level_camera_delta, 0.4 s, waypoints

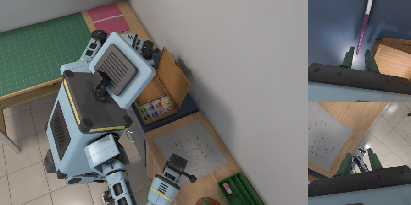R 112 1269 406, 1 100 0, -26 1 -97, 42. L -26 1401 1229, 0 100 0, 42 0 -91, 29. Base. Camera 1445, 1 83 56, 100 -1 0

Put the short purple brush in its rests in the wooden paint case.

R500500500 L501528503500500500497 B500500500
